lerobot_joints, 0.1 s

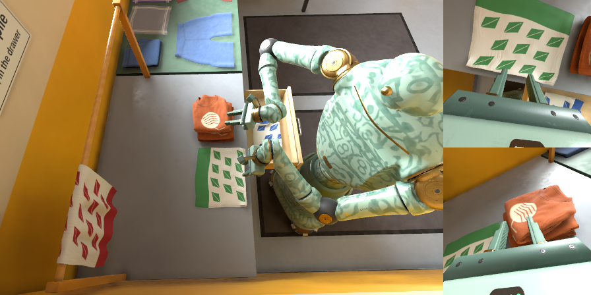R joints 49 63 -76 137 37 -125 -29, 449 -341 934, 75 -47 -47, -56 -82 -8, 40. L joints 54 -9 -62 86 64 -122 87, 473 -113 891, 34 -13 -93, -37 -93 0, 40. Torso joints 312. Base. Camera 695 180 1896, -15 -38 -91, -92 39 -1
{"right_j1.pos": 49.4, "right_j2.pos": 63.5, "right_j3.pos": -76.3, "right_j4.pos": 136.8, "right_j5.pos": 36.9, "right_j6.pos": -124.6, "right_j7.pos": -29.3, "right_grip.pos": 36, "left_j1.pos": 54.1, "left_j2.pos": -8.5, "left_j3.pos": -61.5, "left_j4.pos": 86.2, "left_j5.pos": 64.5, "left_j6.pos": -121.8, "left_j7.pos": 87.4, "left_grip.pos": 37, "t1.pos": 312.2, "forward.pos": 0.0, "left.pos": 0.0, "turn_left.pos": 0.0}

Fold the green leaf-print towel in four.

{"right_j1.pos": 53.6, "right_j2.pos": 64.0, "right_j3.pos": -72.7, "right_j4.pos": 135.1, "right_j5.pos": 45.9, "right_j6.pos": -117.3, "right_j7.pos": -34.5, "right_grip.pos": 36, "left_j1.pos": 53.9, "left_j2.pos": -8.2, "left_j3.pos": -61.7, "left_j4.pos": 86.1, "left_j5.pos": 64.1, "left_j6.pos": -121.2, "left_j7.pos": 87.0, "left_grip.pos": 37, "t1.pos": 312.1, "forward.pos": 0.0, "left.pos": 0.0, "turn_left.pos": 0.0}
